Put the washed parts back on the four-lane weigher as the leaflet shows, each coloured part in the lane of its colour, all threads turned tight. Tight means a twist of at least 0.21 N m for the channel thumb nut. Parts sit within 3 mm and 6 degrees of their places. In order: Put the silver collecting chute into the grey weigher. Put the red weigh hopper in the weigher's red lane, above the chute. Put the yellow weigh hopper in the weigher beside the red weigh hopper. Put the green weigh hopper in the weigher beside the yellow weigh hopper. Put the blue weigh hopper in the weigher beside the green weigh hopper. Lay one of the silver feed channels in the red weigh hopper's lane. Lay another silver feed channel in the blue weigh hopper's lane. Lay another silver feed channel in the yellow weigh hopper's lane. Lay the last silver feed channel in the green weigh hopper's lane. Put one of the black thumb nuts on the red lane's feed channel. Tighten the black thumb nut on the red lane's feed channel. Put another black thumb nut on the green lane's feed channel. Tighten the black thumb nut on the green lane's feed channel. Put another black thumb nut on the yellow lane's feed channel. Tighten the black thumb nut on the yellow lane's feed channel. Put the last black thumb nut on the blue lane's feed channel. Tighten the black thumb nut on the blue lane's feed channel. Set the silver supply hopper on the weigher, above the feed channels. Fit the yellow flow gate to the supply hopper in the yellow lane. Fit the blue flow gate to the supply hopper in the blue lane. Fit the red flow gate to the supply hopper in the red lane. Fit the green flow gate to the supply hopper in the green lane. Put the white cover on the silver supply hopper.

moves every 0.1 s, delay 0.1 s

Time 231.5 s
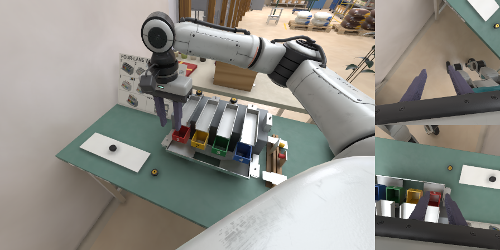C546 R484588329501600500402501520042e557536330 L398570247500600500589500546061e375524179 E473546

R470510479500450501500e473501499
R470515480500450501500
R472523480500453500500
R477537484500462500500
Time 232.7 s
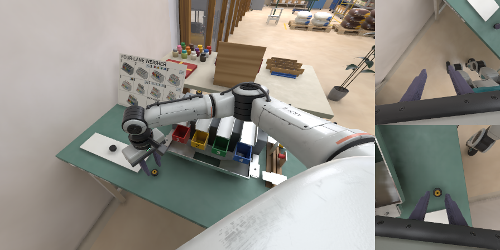C546 R467636317500600500430500429042e541559325 L398570247500600500589500546061e375524179 E473546

hold
hold
hold
R500506500
R500512500
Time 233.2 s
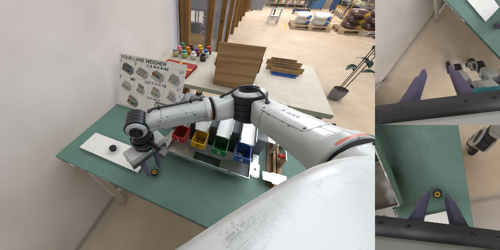C546 R467638317500600500430500429042e541560325 L398570247500600500589500546061e375524179 E473546

R500514500
R500511500
R501507500
hold
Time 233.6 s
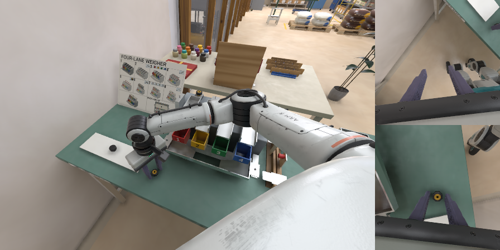C546 R467643317500600500430500429042e541562324 L398570247500600500589500546061e375524179 E473546

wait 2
R499499500500500500494
hold
R500500500
hold
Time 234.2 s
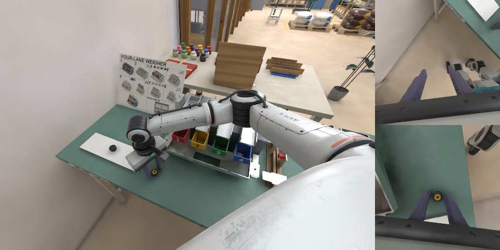C546 R467642317500600500430500429038e541562324 L398570247500600500589500546061e375524179 E473546

R500500500500500500494
R500500500
R500500500500500500494
hold
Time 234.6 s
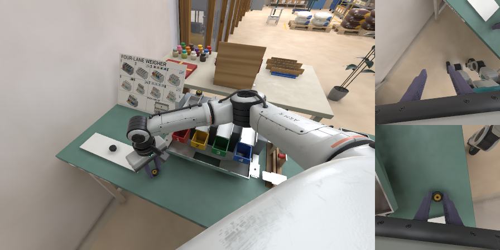C546 R467642317500600500430500429029e541562324 L398570247500600500589500546061e375524179 E473546

R500500500500500500494
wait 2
R500492500
R500483500
R500472500
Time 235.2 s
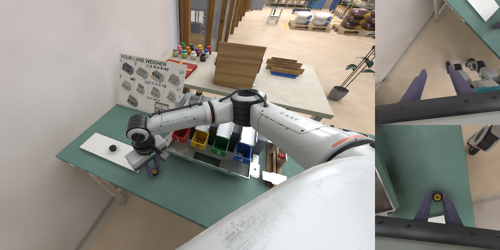C546 R467639317500600500430500429029e541561325 L398570247500600500589500546061e375524179 E473546

R500462500
R500450500
R500442500
R501439501
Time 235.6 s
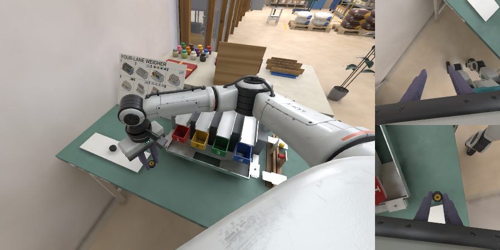C546 R467618317499600500430500429029e542551327 L398570247500600500589500546061e375524179 E473546

R503439503
R512443511500502499500
R521449521500504499500e518472505
R531462532499506500500e529478505
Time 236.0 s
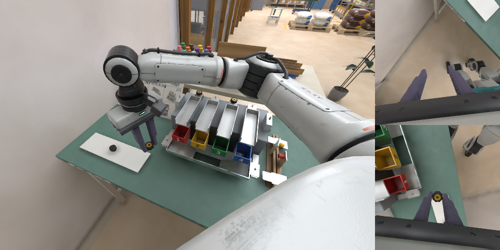C546 R472593322500600501428500431029e546539329 L398570247500600500589500546061e375524179 E473546

R538475539499507500500
R541484543500508499500e538486501
R542487544500508499500e536484499
R543489544500508500500e535489497
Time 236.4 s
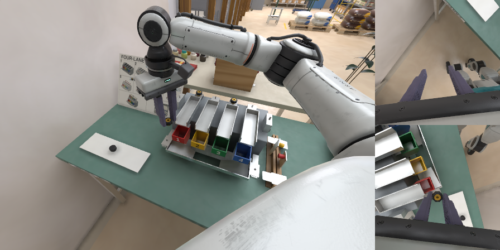C546 R489585340500600499420500440029e562533330 L398571247500600500589500546061e375524178 E473546

R543493545501508500500e531496496
R543497546501508499500e527498495
R543499545500508499500
R543503545500508500500
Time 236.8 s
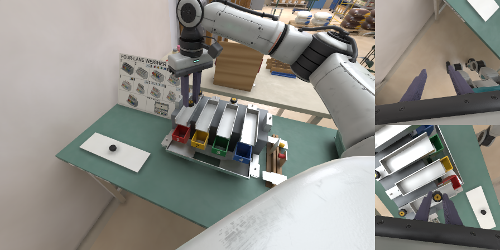C546 R509582360500600499413500450029e574531328 L398570247500600500589500546061e375524179 E473546

R543505545501508500500
R542507544501508499500
R540507541501507499500
R532509533501506500500
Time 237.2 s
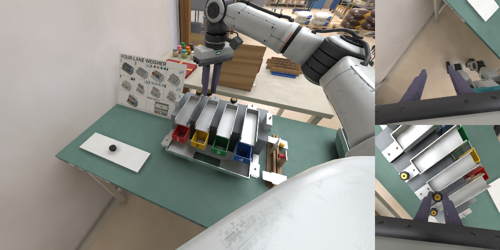C546 R527585379500600499408500460029e579533327 L398570247500600500589500546061e375524179 E473546

R522511524501504500500
R511514513501502499500
R503514504
R500509500
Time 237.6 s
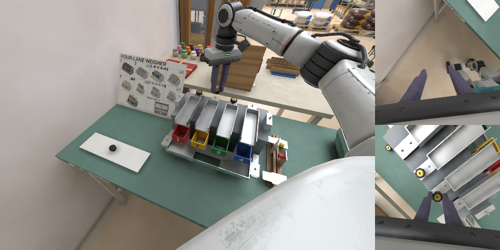C546 R533590385500600499407500464029e579535327 L398570247500600500589500546061e375524179 E473546

Re502497499
hold
hold
R499501500
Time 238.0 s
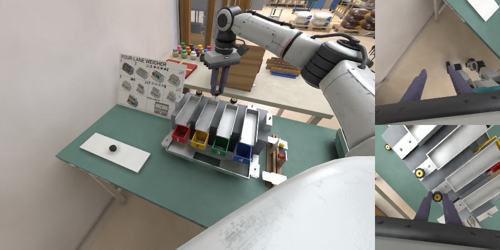C546 R533591385500600500407500464029e579534327 L398570247500600500589500546061e375524179 E473546

R499502501500500501500
R500503500
R500503500
R500504500
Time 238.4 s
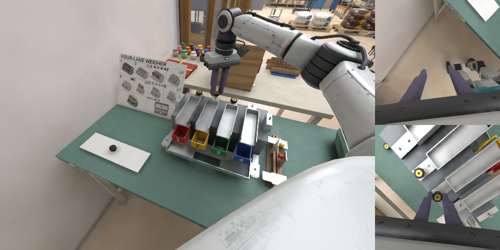C546 R533593385499600500407499464029e579535327 L398570247500600500589500546061e375524179 E473546

R500504500
R500504500
R500505500
R500505500
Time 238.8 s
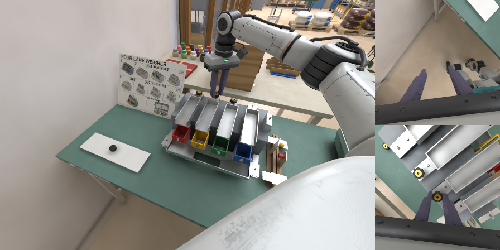C546 R533594385499600500407499464029e580536327 L398570247500600500589500546061e375524179 E473546

R500504500
hold
hold
R500501500501523500500
